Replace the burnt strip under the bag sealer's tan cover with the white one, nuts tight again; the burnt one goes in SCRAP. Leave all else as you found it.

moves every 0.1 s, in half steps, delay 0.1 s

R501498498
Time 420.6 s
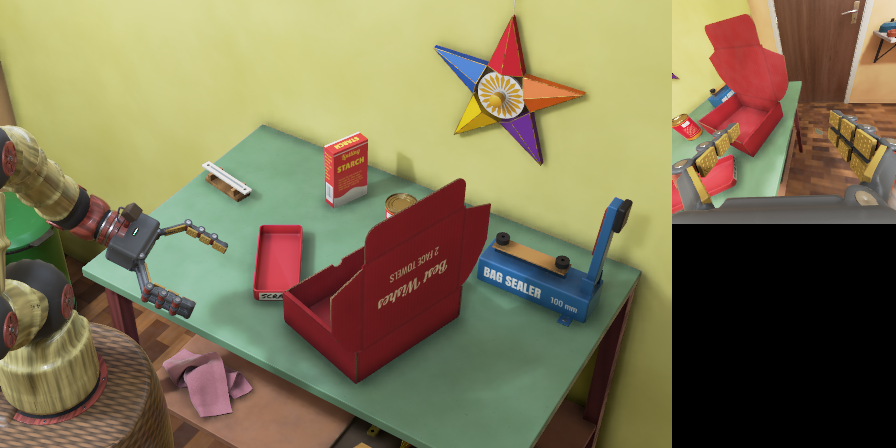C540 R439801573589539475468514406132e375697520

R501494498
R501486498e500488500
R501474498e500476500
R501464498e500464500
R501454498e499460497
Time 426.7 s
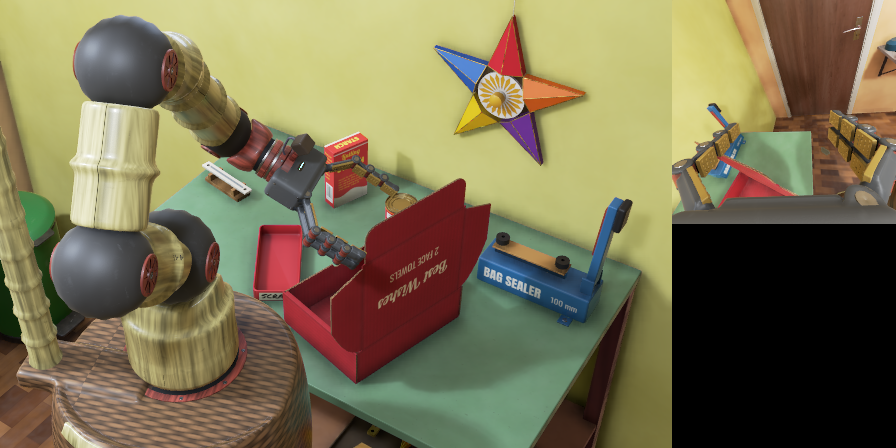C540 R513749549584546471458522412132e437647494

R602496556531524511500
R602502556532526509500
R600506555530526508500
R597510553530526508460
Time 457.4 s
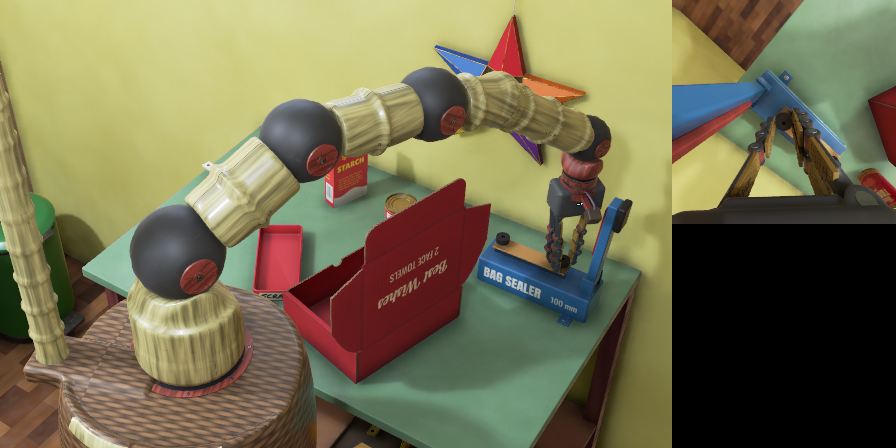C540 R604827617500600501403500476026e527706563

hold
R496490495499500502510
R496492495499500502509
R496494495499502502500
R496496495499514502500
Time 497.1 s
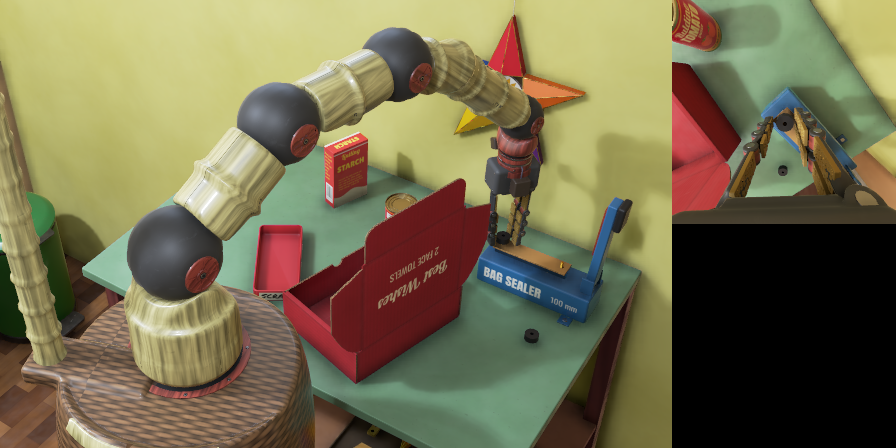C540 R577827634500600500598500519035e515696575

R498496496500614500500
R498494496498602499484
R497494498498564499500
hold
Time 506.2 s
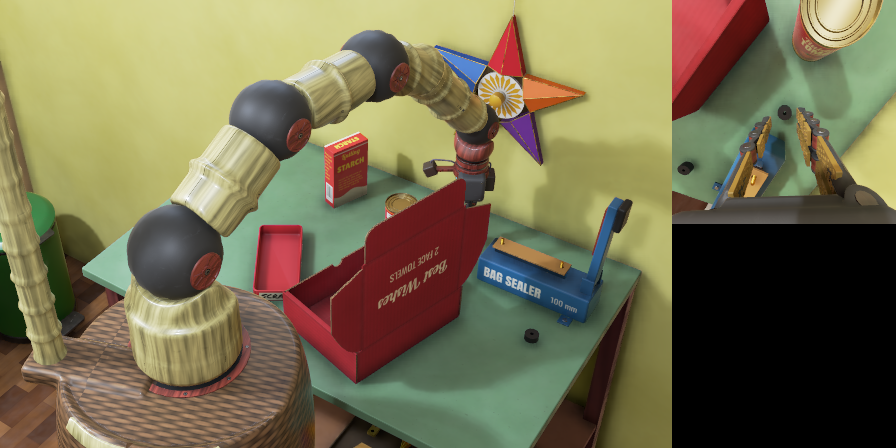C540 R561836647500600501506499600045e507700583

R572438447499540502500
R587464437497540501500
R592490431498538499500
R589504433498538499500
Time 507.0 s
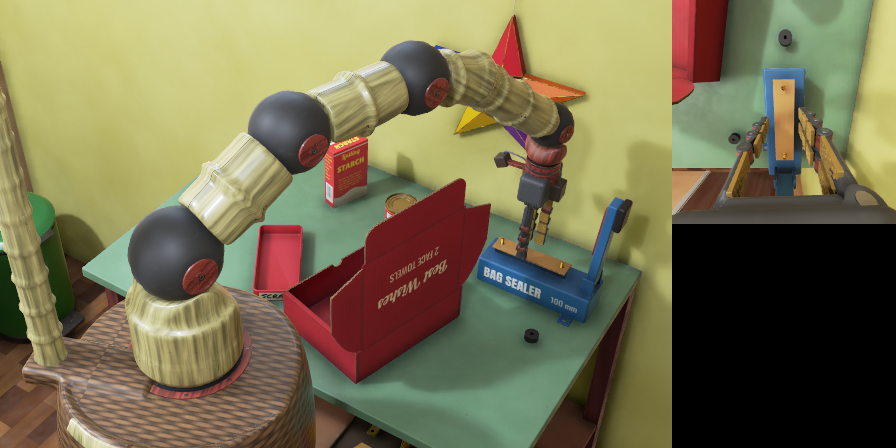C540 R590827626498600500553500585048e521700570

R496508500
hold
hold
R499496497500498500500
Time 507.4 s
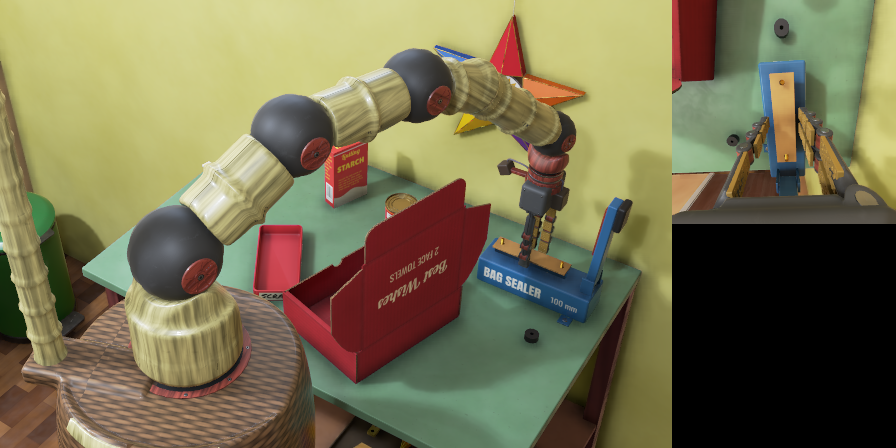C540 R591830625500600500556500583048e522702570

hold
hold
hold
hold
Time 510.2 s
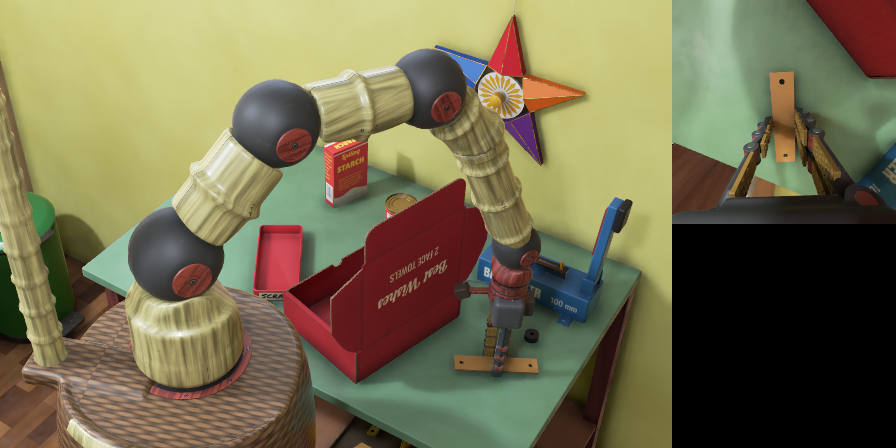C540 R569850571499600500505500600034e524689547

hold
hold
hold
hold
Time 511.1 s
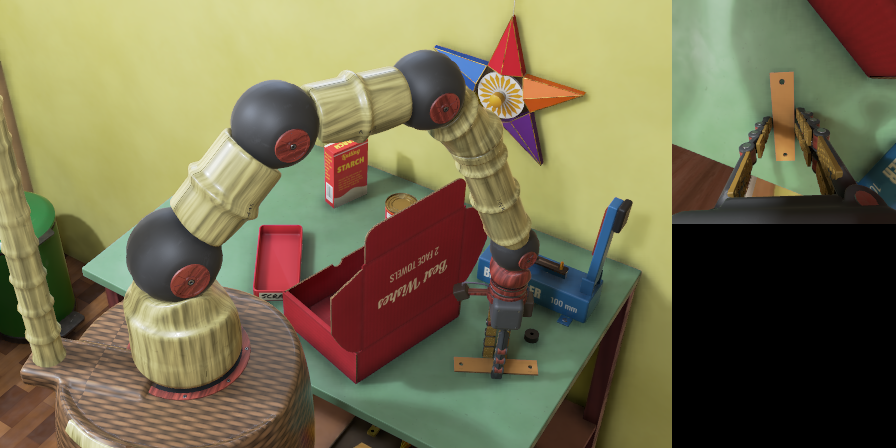C540 R569850571499600500505500600042e524690548

R509432508505506491491
R519418515508510486500
R539416532511514481500
R557420546514516480500
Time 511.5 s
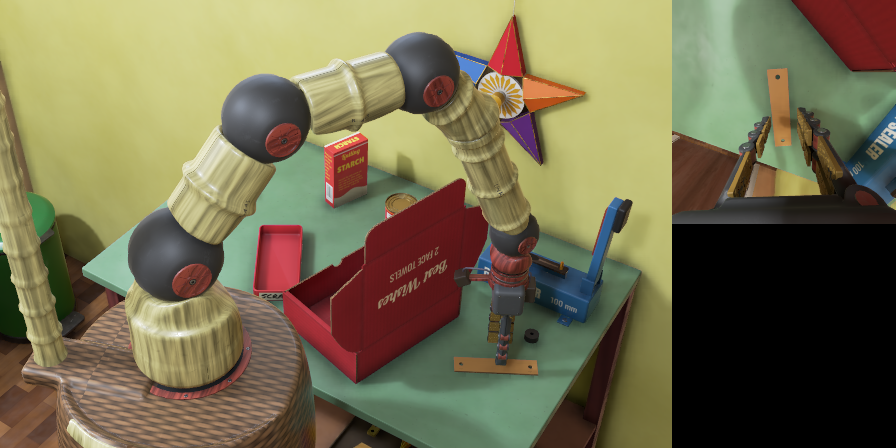C540 R571839573505600503509497600041e520680546

R571432557515518478500
R577438562515520481500
R573442569514520487500
R565442576511518493500
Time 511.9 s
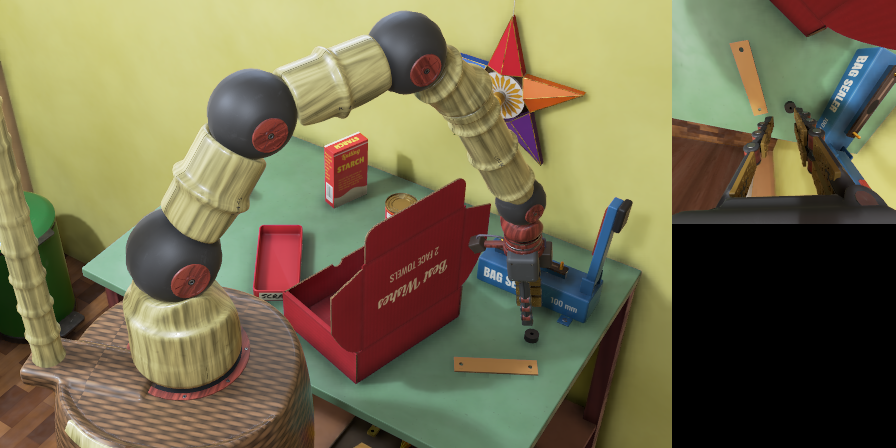C540 R584825583519597511520485597034e516674546

R549448588505518503500
R528458596501520514500
R507478605495522520500
R488502606492522523500
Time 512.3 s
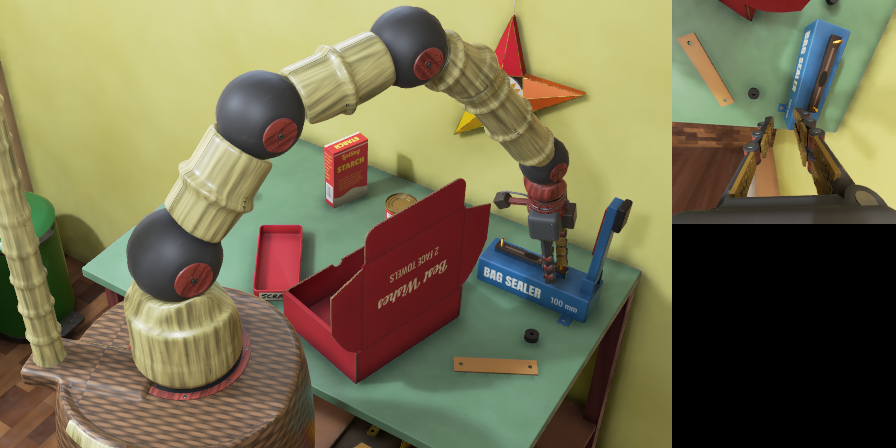C540 R595816601519597512533482593034e517676552

R477530597490520522500
R474546582491520520500
R477560552493518517500
R485560526494516510500
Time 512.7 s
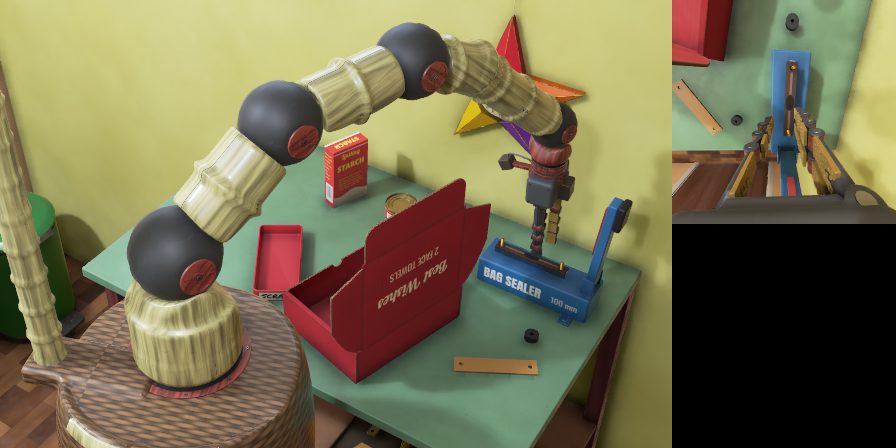C540 R592821621505600503549495587034e520691566

R492546507497510505500
R496526500499504502478
hold
R497500498
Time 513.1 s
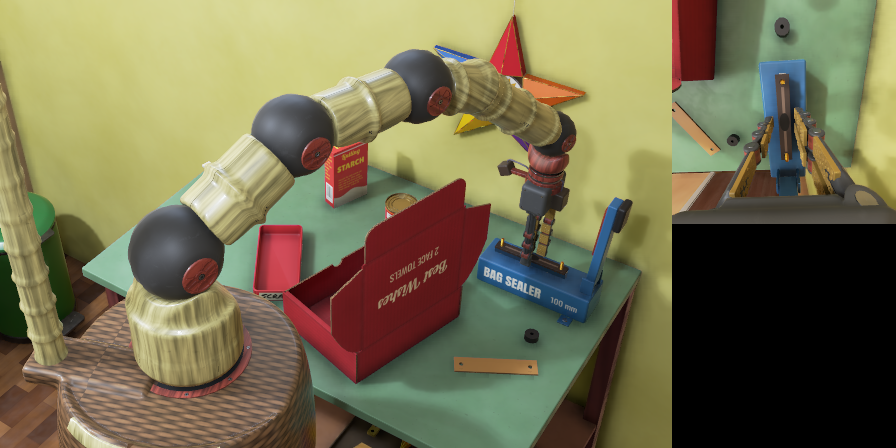C540 R591831625499600499556501583034e522703570

hold
hold
hold
hold
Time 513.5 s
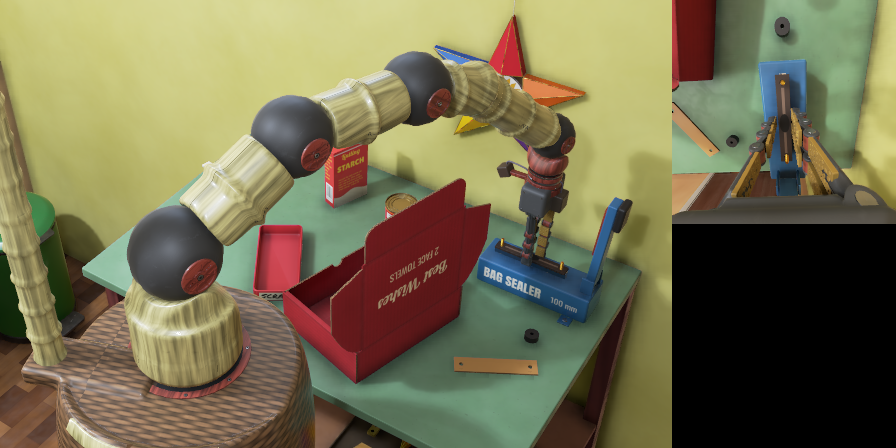C540 R591831625499600500555500583021e522704570

hold
hold
hold
hold
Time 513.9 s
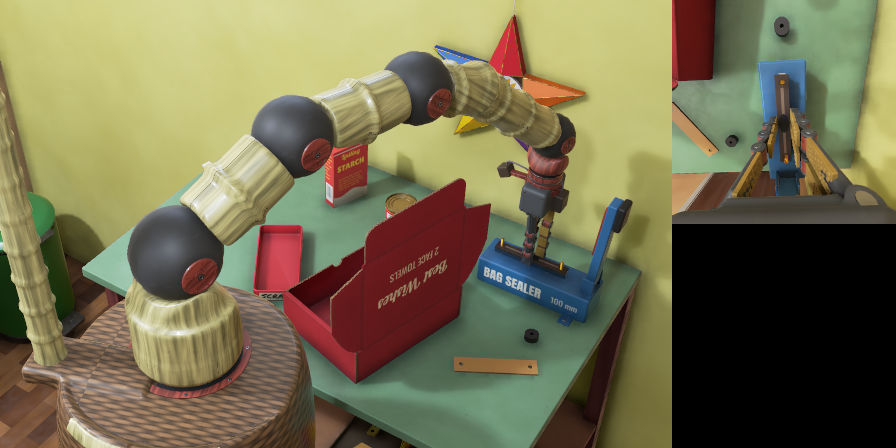C540 R591831625499600500555500583020e522703570

R498476496
R497456498501498498500
R496438500501494498500
R490432501504486498500
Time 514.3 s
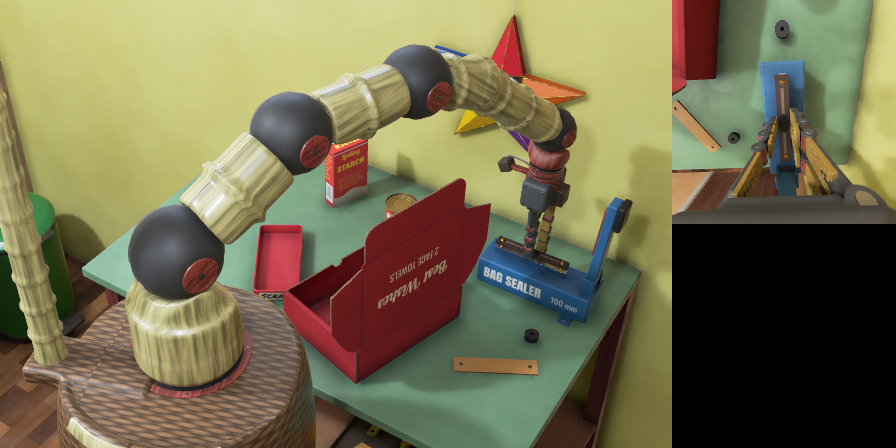C540 R591827625500600500554500584020e522700570

R477426508506476494500
R462424515508470491500
R444428526507466488500
R430436529508466486500
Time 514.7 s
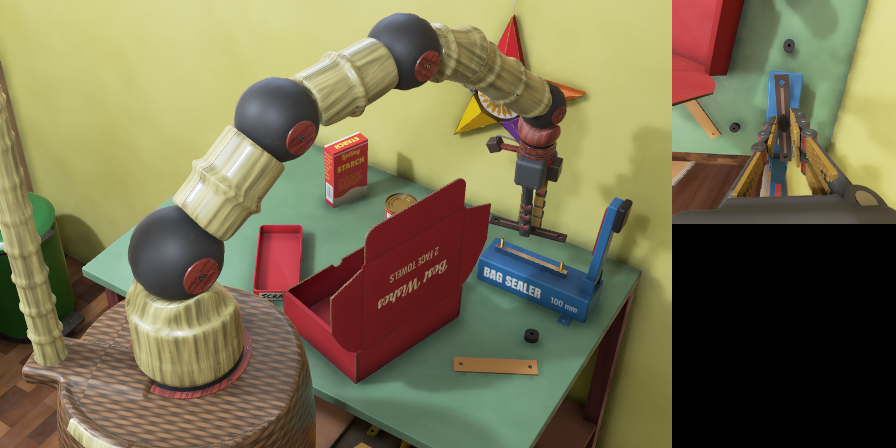C540 R586813627505600505539494592020e516686568

R423446534508464486500
R420454535511464485500
R418464534511464485500
R417468533511466485500
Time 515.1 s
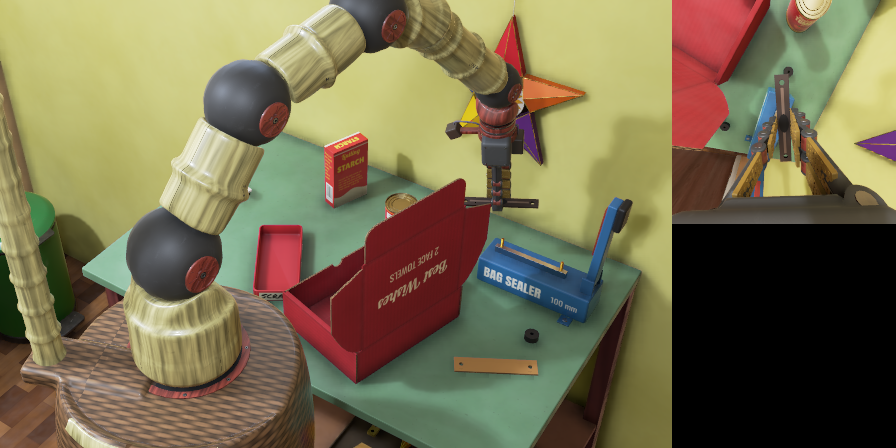C540 R570803635513598513514485598020e504671567

R412472533508464486500
R410474532508464486500
R407478530508464486500
R405480526508464486500
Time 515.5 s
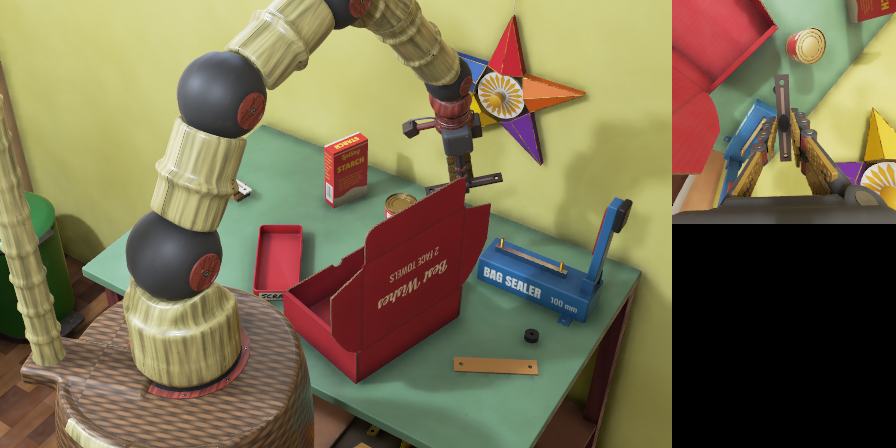C540 R553798642519595523487479597020e492661566

R402484522507462488500
R398488518504462489500
R396494512500462491500
R396498509496462491500
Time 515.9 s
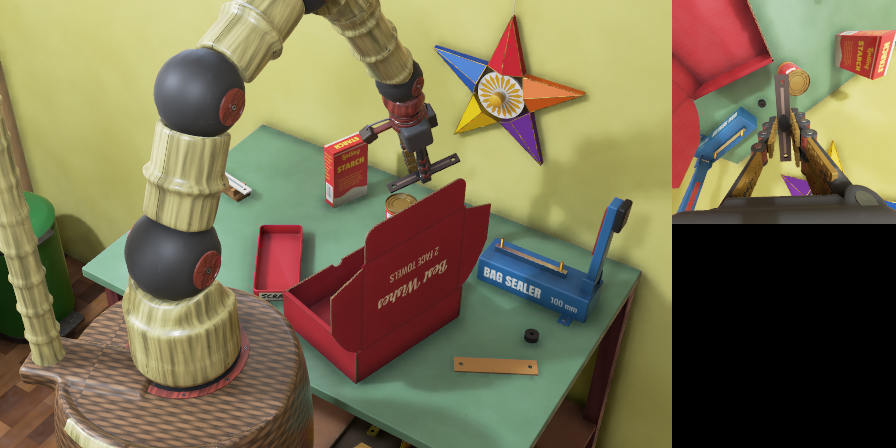C540 R533796646521592532461478589020e481655565

R395504502491462495500
R395508498489460499500
R399514491488462500500
R404518487487462499500
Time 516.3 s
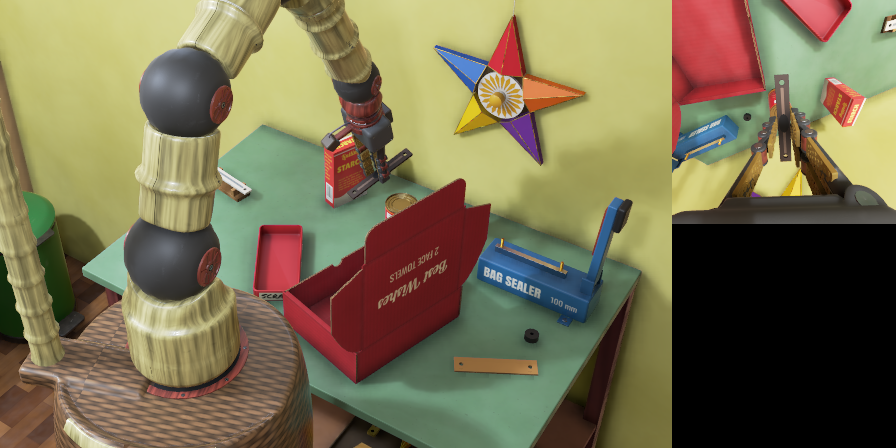C540 R512798647516593532437485576020e472652566

R409524482484462500500
R411530482483464502500
R415534479483464502500
R418538478483464502500
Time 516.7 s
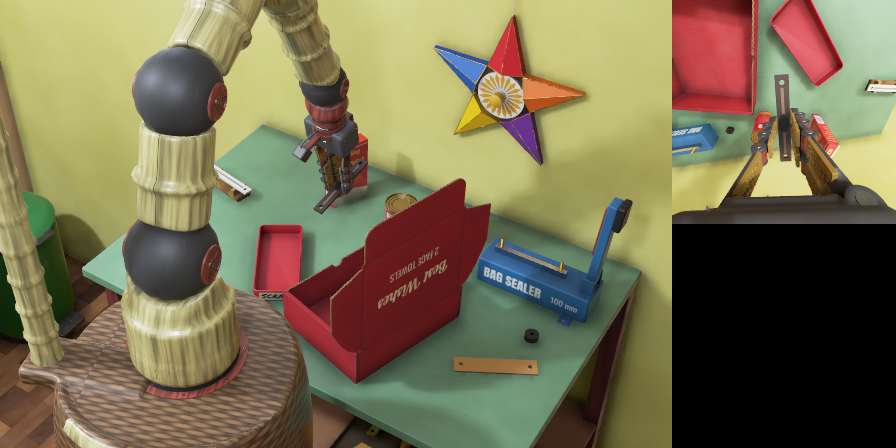C540 R494803644509597524420493559020e465652568

R423540477483464502500
R426544476482464503500
R431550476482464503500
R436558479485464503500
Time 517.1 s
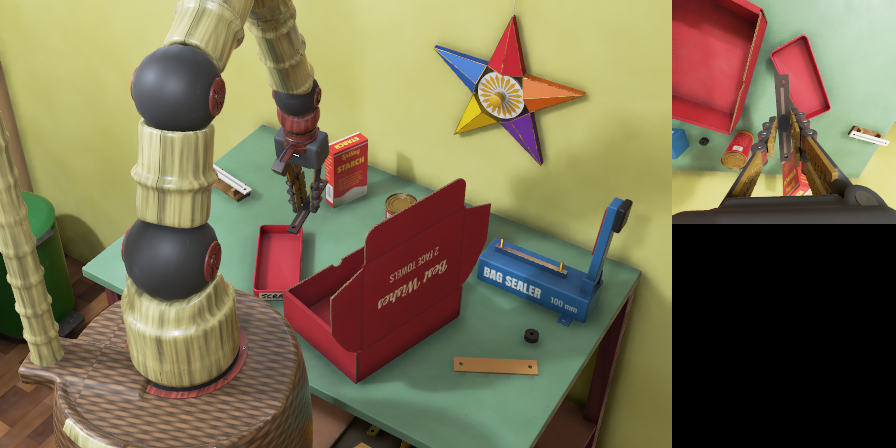C540 R478813640504599513407498538020e460656574

R445566480485464503500
R454570480486464504500
R468566484489466503500
R481560489492472502500
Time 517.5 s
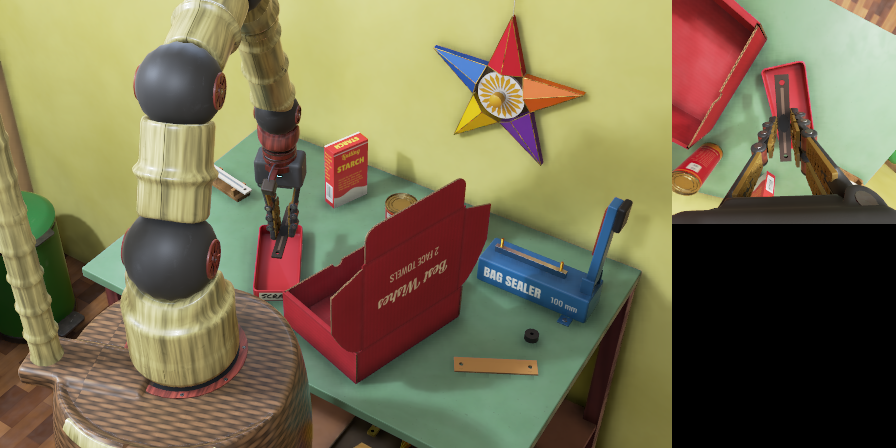C540 R467827637500600503401500513020e456665583

R492540493497482501500
R499524497500492500500
R502506497
hold
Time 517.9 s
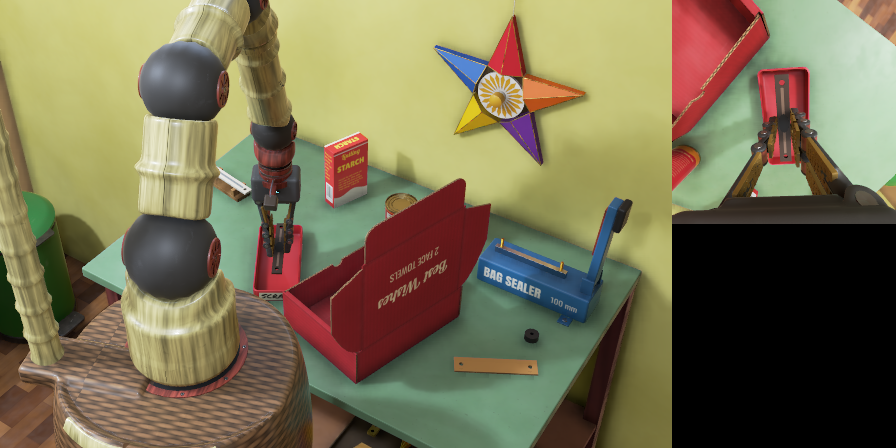C540 R465835636500600500400500502020e456673588

hold
hold
hold
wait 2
R505498499
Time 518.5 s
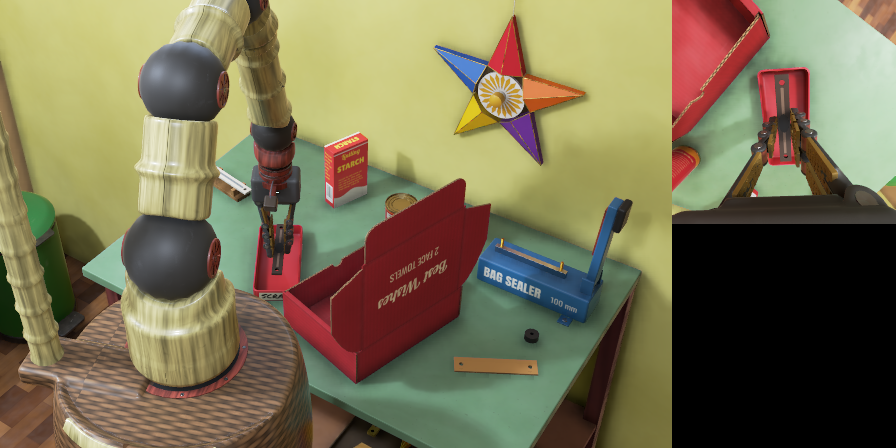C540 R465835636500600500400500502020e456673588

hold
R505498499
hold
hold
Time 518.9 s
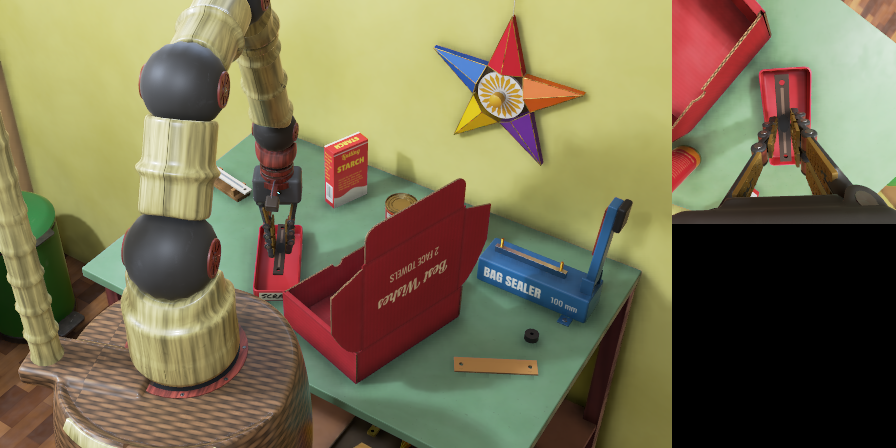C540 R466835636500600500400500502020e456673588

R501500498
R495512509500498500500
R491526520
R494538519500498500500
R497542510
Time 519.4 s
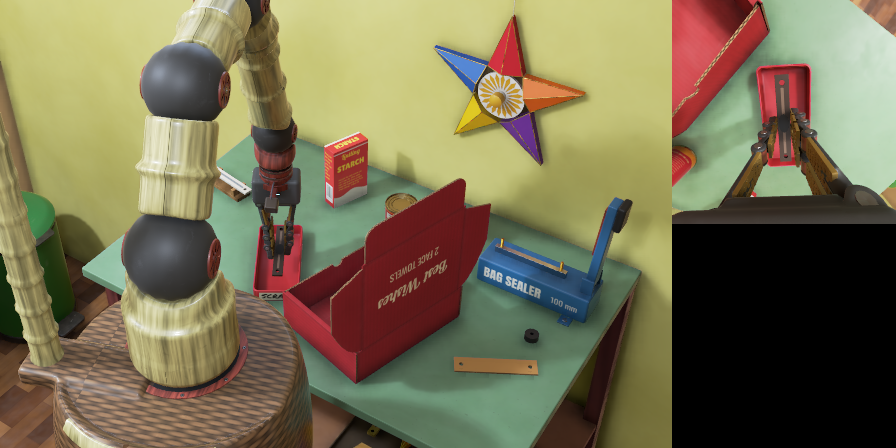C540 R465838638500600500400500501020e456677590

R500540500503498499500
R501534498
R500526496
R499516497500500500510
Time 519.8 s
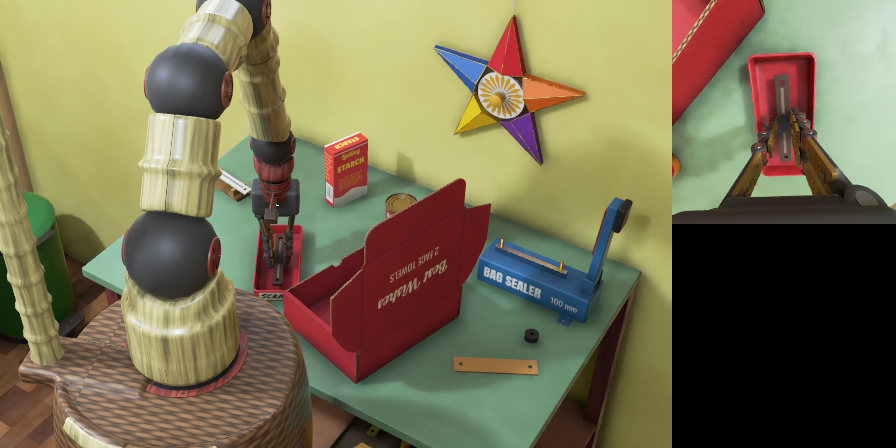C540 R464848640500600500400500500020e456685594

R501506498500500500507
hold
hold
hold
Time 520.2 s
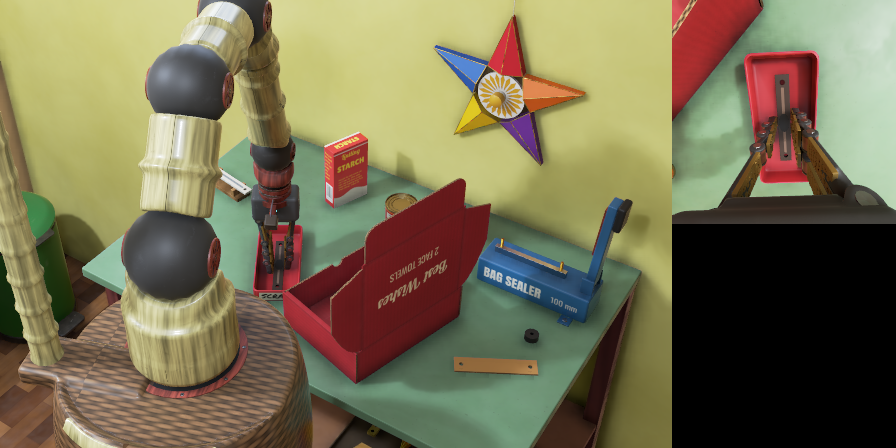C540 R464849640500600500400500500025e456686595

hold
hold
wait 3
R502480497
R501460498500500500507
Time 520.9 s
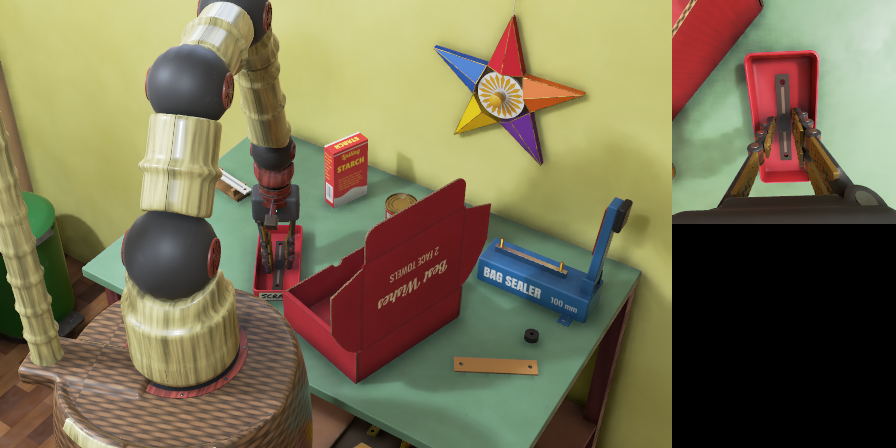C540 R464849640500600500400500500027e456686595

R501448498502504501500
R499450497504510500500
R499454502509520500500
R497458510513528498500
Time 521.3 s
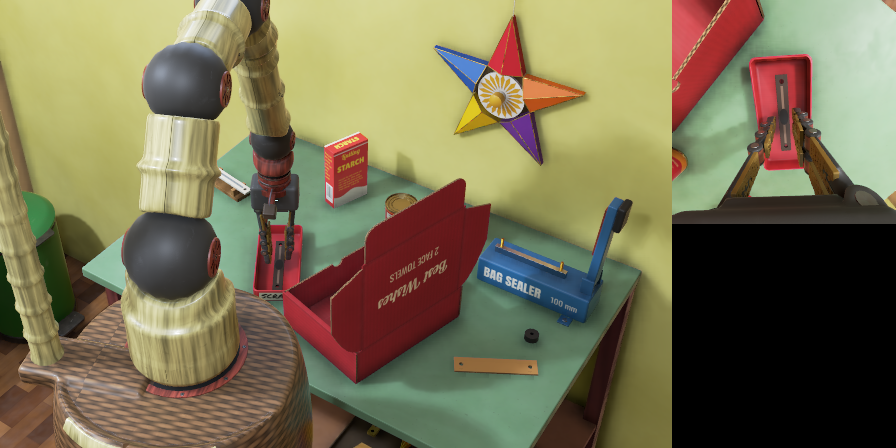C540 R464841640500600502400500503027e456679591

R495464518517534498500
R491468525521534500500
R489472528521534503500
R489476528521534503500
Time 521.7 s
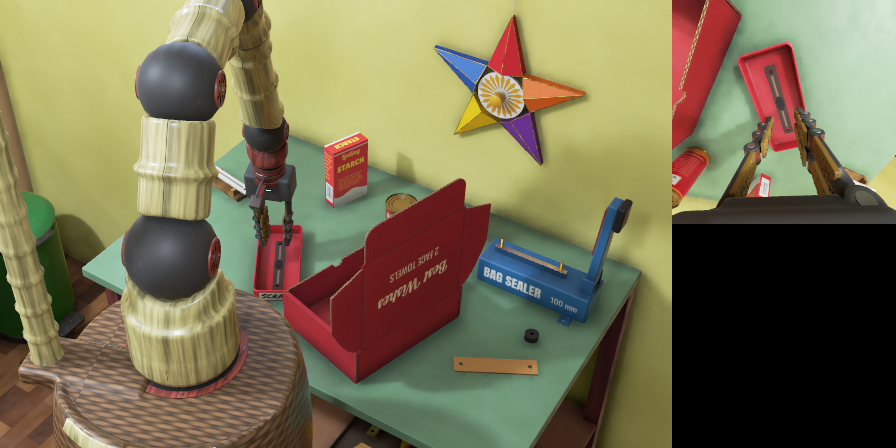C540 R463834644502599513403499525034e453672587

R487480532520534505500
R486482533519534506500
R485486535518534508500
R484486537517534510500
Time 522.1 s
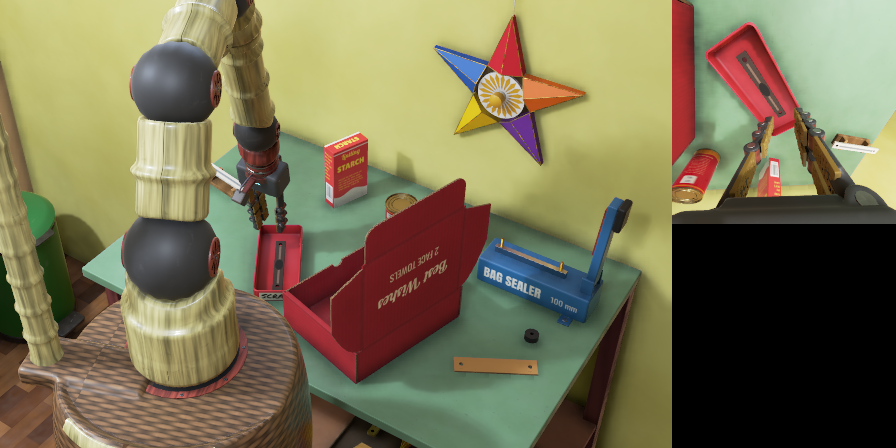C540 R460830650504596526412491546034e451670585

R483488538514536512500
R483488538511536513500
R483490538508536514500
R482490540505536515500
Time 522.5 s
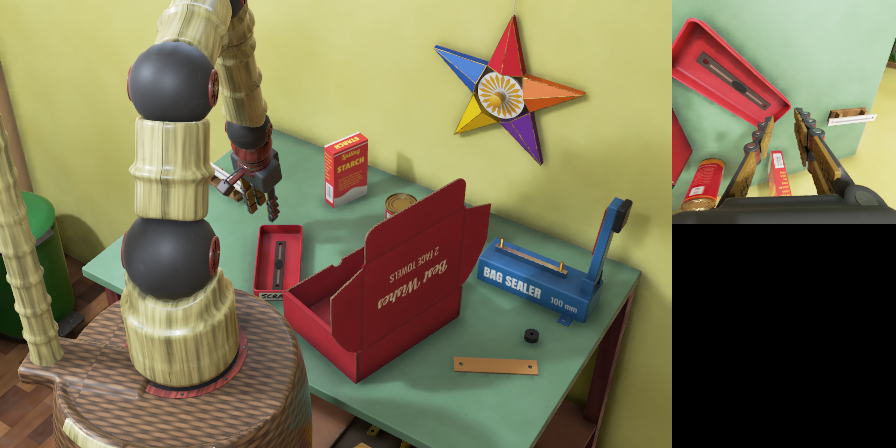C540 R456828660504594535429478567034e448671587

R482492540503536515500
R482494540501536514500
R481496537500536516500
R480496539501538514500
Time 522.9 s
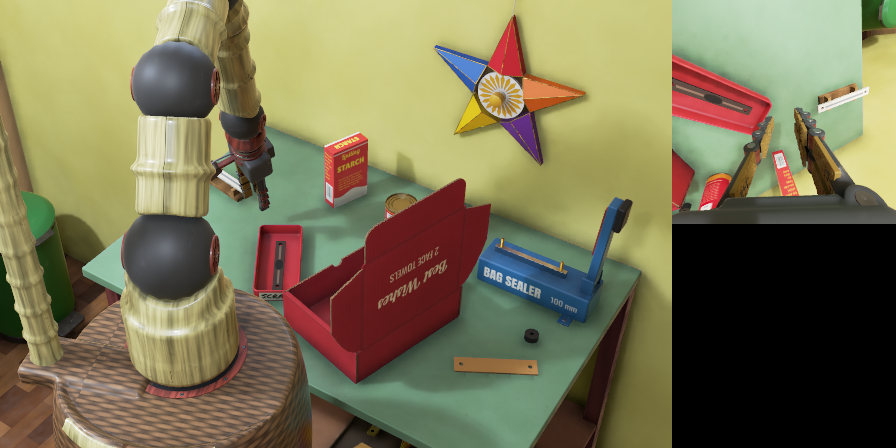C540 R452827667503593536448471581034e447671592

R482494540503538515500e487514532
R481496537501536514500e491520525
R483496538501536514500e489526519
R482494540501538514500e487524518
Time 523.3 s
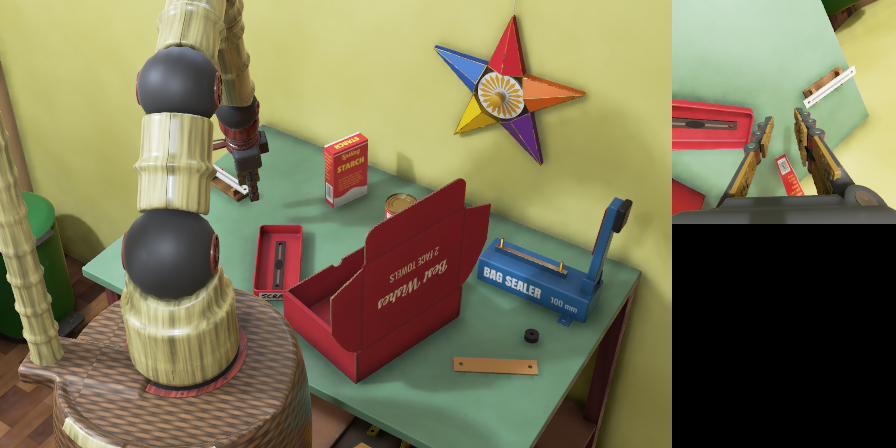C540 R448828675502594535474466591034e444672598

R481498537500538516500
R480498539498536515500
R482498540497536514500
R483498538492536514500
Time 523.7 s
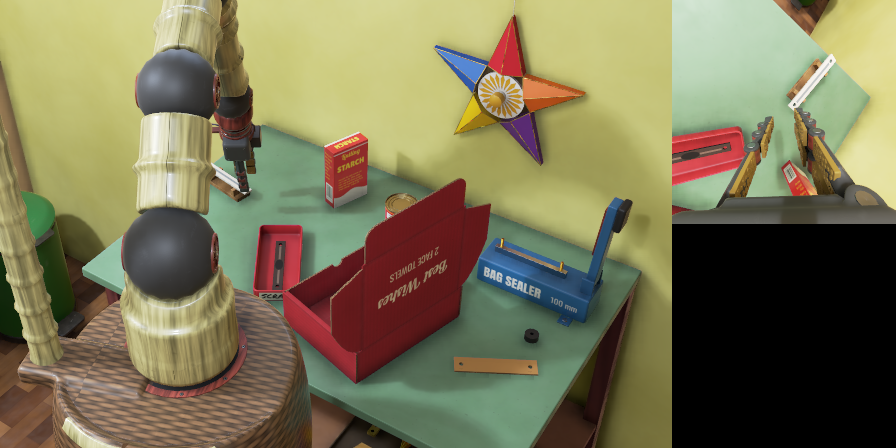C540 R444828684501594535502465594034e442675601

R482498536488536514500
R483498534486536513500
R484500532483534509500
R484502532482534508500
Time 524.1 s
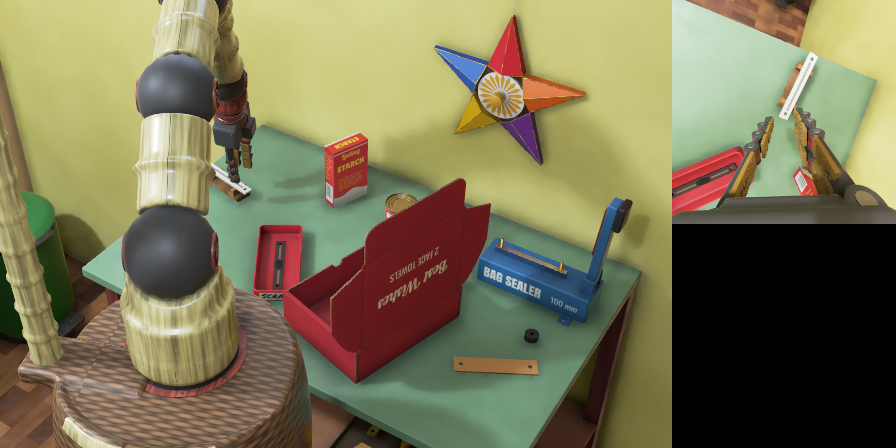C540 R440828692500596527529475592034e440681605

R484502532482532508500
R485504531480532507500
R485504531481534505500
R484508528482534503500
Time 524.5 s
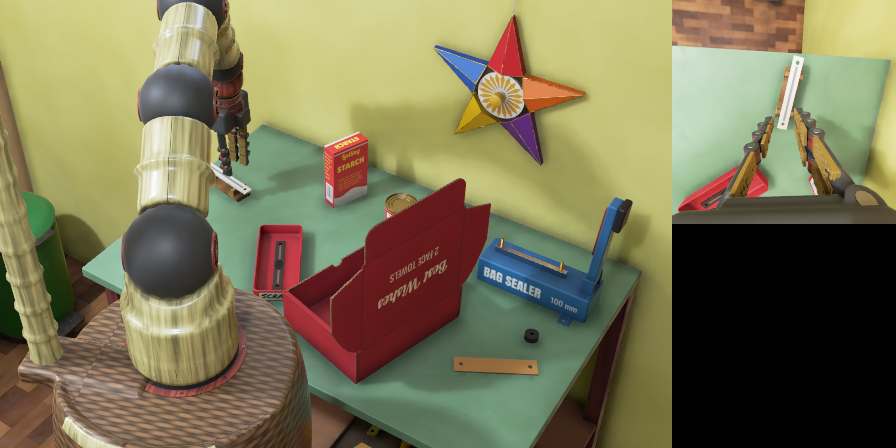C540 R437829699500599513551489586034e438692610

R487510523486530501500
R491514516488524500500
R497512510493516501500
R500510500497510501500
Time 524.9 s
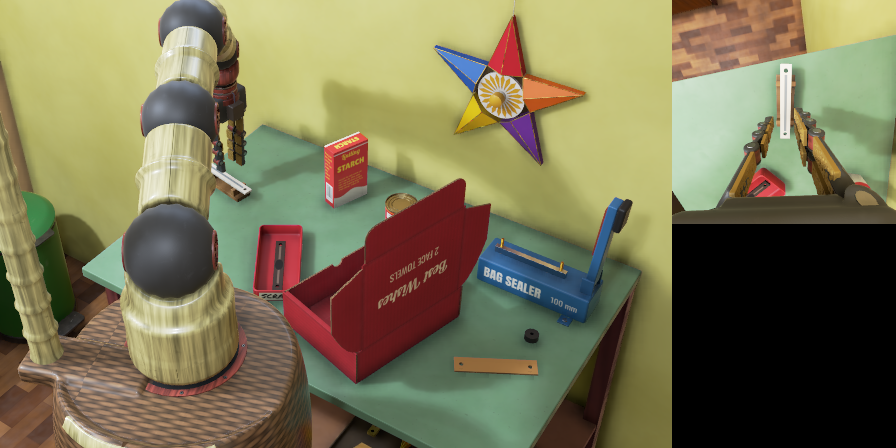C540 R434832705500600501568499573034e436706614

hold
R502498497
hold
hold
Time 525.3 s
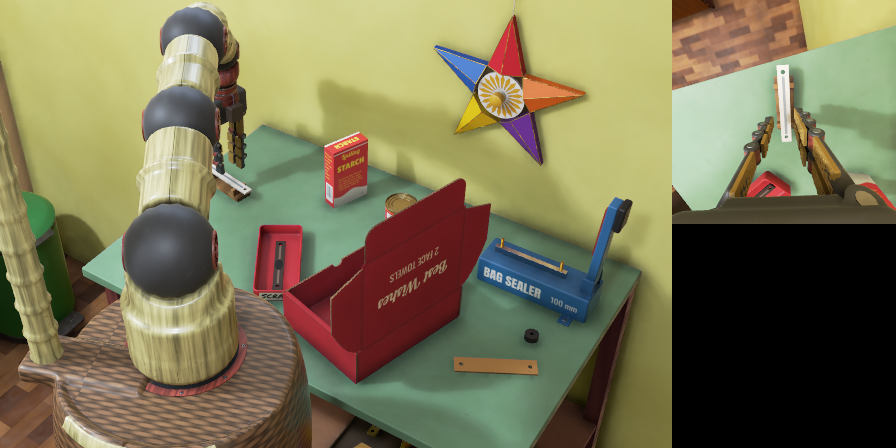C540 R434834705500600500571500570034e436709615

hold
hold
hold
hold
hold
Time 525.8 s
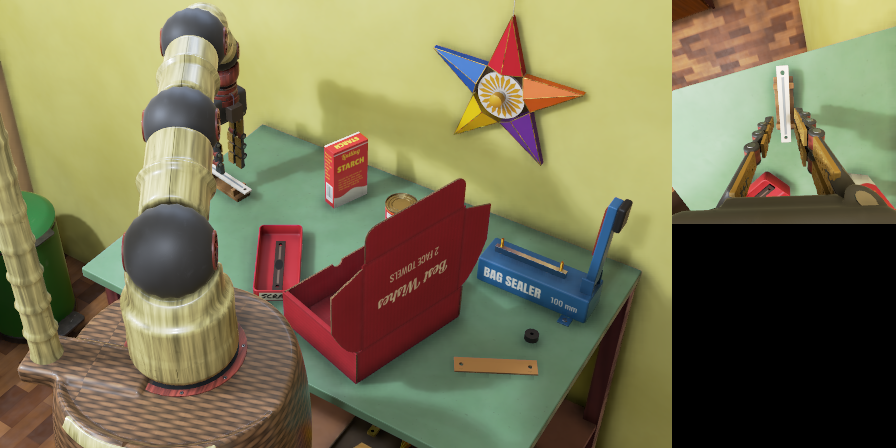C540 R434834705500600500571500570034e436709615

hold
R501496494
hold
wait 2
R495512504
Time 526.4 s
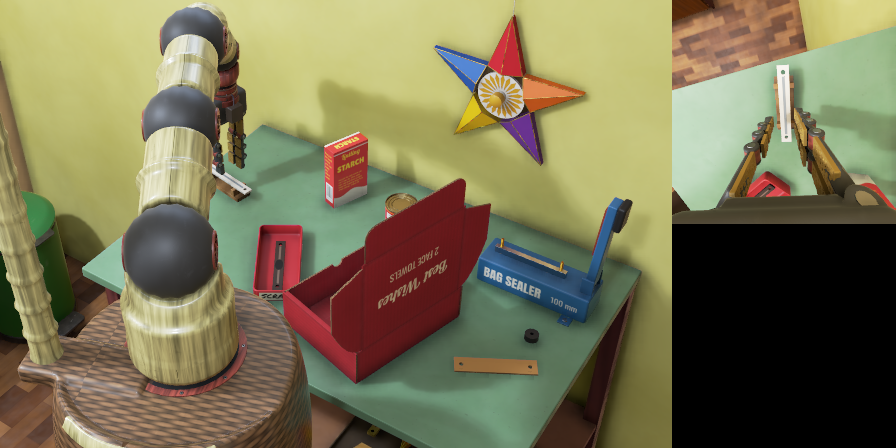C540 R434834705500600500571500570034e436709615

R490528510
R488544509500498500500
R493540505
R498532499
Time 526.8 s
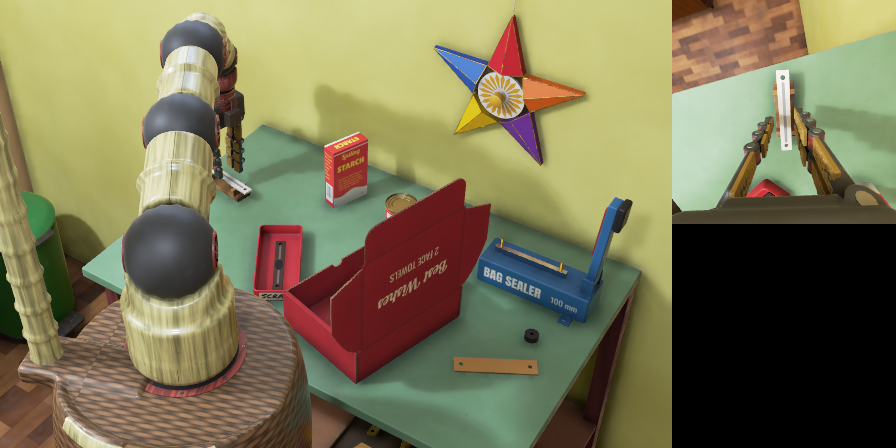C540 R432839707500600500571500571034e435717616

R500516496502500501478
R503504495
hold
hold
